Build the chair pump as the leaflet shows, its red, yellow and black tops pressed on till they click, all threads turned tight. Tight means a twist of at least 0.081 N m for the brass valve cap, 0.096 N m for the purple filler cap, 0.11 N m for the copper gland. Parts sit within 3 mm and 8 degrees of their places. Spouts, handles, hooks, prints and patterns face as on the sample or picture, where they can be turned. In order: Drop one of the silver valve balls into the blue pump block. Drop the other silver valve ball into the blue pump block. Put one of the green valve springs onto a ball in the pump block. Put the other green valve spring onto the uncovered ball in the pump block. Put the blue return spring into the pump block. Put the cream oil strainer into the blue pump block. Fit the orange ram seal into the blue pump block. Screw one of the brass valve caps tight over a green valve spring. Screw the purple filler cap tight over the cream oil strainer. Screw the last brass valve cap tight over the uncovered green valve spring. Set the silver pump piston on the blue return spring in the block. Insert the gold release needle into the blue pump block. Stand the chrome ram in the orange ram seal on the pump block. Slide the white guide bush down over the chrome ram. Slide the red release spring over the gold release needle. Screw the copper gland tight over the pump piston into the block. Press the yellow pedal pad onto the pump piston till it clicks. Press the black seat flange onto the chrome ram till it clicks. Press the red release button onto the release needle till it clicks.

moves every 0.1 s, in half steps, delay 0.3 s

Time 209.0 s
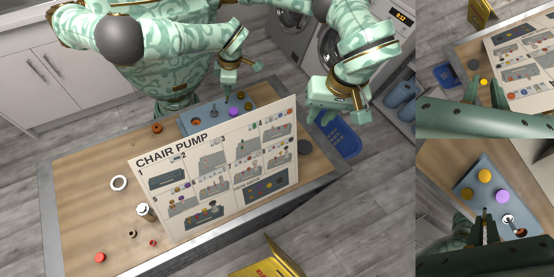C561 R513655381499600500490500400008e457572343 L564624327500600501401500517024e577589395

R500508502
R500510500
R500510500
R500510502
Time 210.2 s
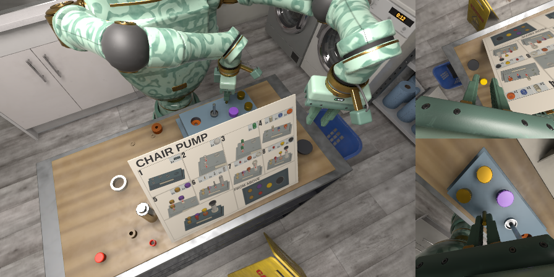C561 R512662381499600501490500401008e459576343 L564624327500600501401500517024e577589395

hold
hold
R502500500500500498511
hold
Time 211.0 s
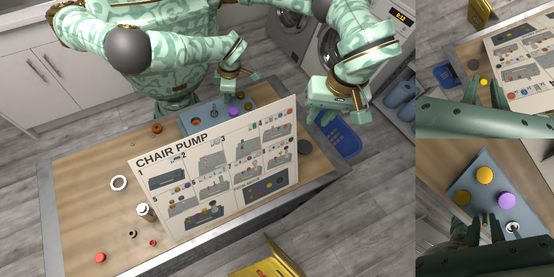C561 R513664381499600501490501400019e459578343 L564624327500600501401500517024e577589395

hold
hold
R500486502
R500474502
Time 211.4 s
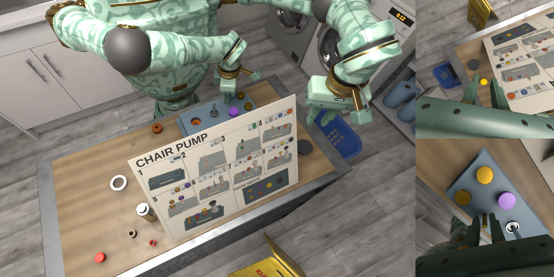C561 R513664381500600501490501400019e459578343 L564624327500600501401500517024e577589395

R498468502
R496466499
R485454490500498498500
R469446479502496498532
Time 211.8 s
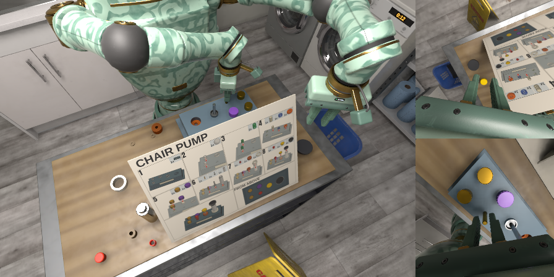C561 R513660381500600501490501400019e459576343 L564624327500600501401500517024e577589395

R447452465503494496500
R429464452501492494500
R418476444503490494500
R414486440503490494500
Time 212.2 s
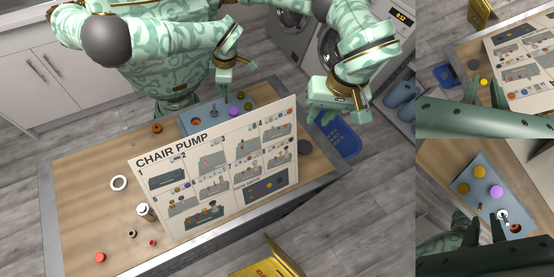C561 R508650377501600501492502400037e453570340 L564624327500600501401500517024e577589395

R415492438503488494500
R415494436501488494500
R415494434501488492500
R418492432503488492500
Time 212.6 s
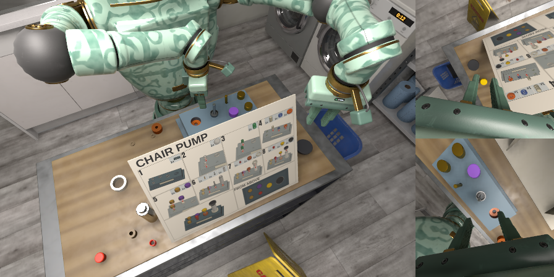C561 R490645364507600504500504400051e431567328 L564624327500600501401500517024e577589395

R418492428503486492500
R421494427501486492500
R423494427501488492500
R423492427501488492500
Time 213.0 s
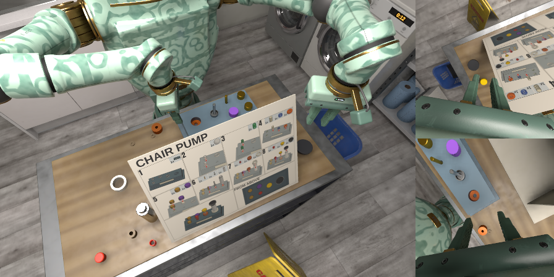C561 R472643349514599507510505401051e402572321 L564624327500600501401500517024e577589395

R425492425499486492500
R427494422499486492500
R434494417501488492500
R441492410501488492500
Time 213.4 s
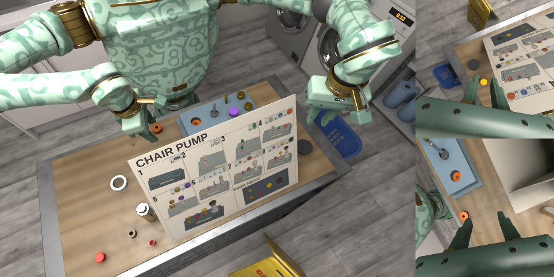C561 R455641333521597509520505402051e375581325 L564624327500600501401500517024e577589395

R457492404499488492500
R478494399499490492500
R510496400499490492500
R541498405499490492500e563498461
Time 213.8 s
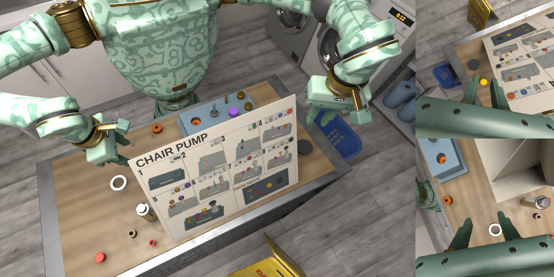C561 R442639314527596512530504405051e360588332 L564624327500600501401500517024e577589395

R559506412499492494500e578500458
R559514424497494495500e579508462
R542526450497496495500e557514475
R522532475
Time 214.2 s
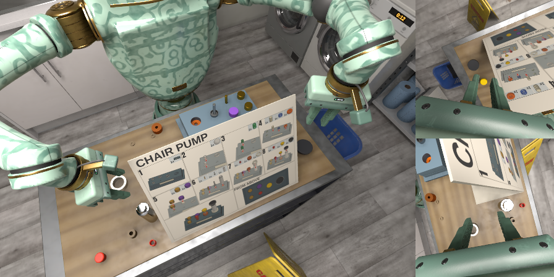C561 R446639293532594515538502408051e367589327 L564624327500600501401500517024e577589395

R509522491498500498500
hold
hold
R500498500
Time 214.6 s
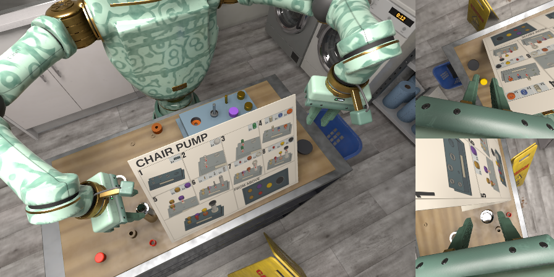C561 R454644283534593516541500409051e379591321 L564624327500600501401500517024e577589395

hold
R500502500
R502516502
R501532504
R499540504
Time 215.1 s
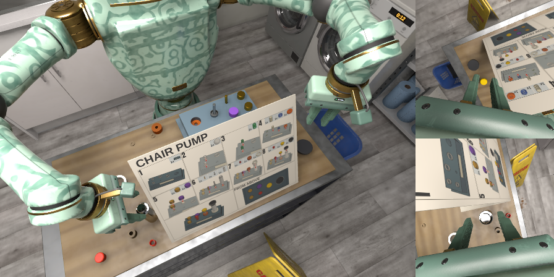C561 R454644283535593515541500409051e379592321 L564624327500600501401500517024e577589395

R500542502
R500536502
R500526502
R500512500
